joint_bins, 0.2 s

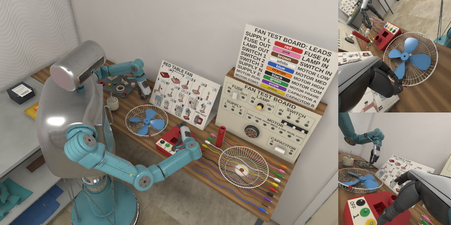R joints 47 11 -34 65 93 -73 -52, 493 12 122, -26 51 -82, 27 85 44, 96, tips 15 -12 123, 21 106 124, 4 106 125. L joints 3 51 6 130 62 -98 -20, 331 345 127, -17 29 -94, -62 71 33, 8, tips 15 -30 124, 15 -61 125, 7 -45 63. Torso joints 350. Base. Camera 265 -932 1281, 13 69 -71, 99 -16 2

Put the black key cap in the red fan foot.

128 128 128 129 128 128 129 255 128 128 128 128 128 128 128 128 128 170 115 80 126 112 122 154 0 128 128 128 128 128 128 128 128 128 127 128 128 128
